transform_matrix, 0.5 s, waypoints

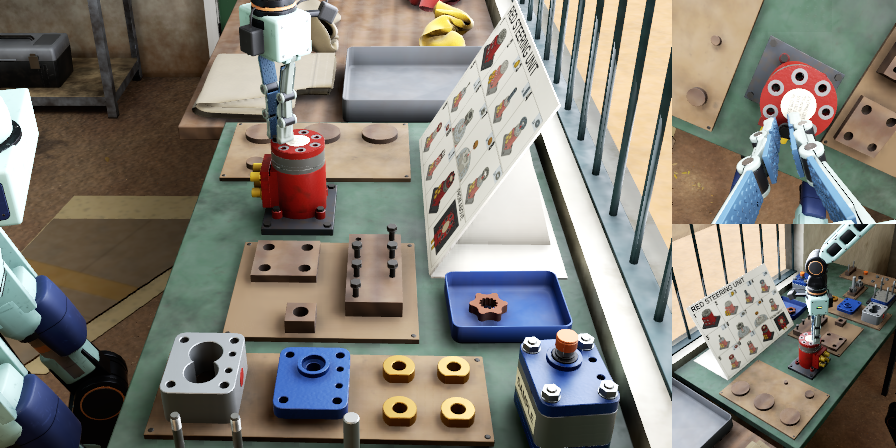R 461 62 968, -1 0 -100, 45 -89 -1, 12. Base. Camera 314 -1095 1527, 16 83 -53, 98 -21 -2
matrix: 0.892 0.452 -0.011 0.461 0.452 -0.892 0.004 0.062 -0.008 -0.009 -1.000 0.968; gripper: 0.012
base: 0.000 0.000 0.000

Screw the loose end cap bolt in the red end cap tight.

matrix: 0.743 -0.669 -0.002 0.462 -0.669 -0.743 0.003 0.055 -0.003 -0.001 -1.000 0.969; gripper: 0.007
